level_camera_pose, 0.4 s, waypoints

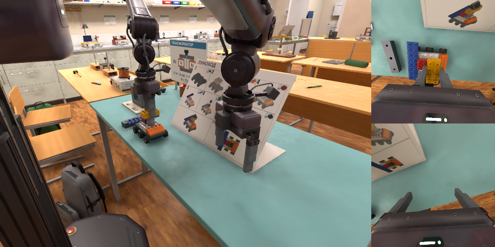R 110 291 428, 0 100 0, 39 0 -92, 110. L -139 295 714, 1 100 0, 59 0 -81, 31. Base. Camera 402, -1 44 90, 100 2 0
R527573357500600500539500408110 L465574429501600500559500419031 B500500500

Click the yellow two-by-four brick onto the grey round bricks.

R528573357 L465574429500600500559500419000
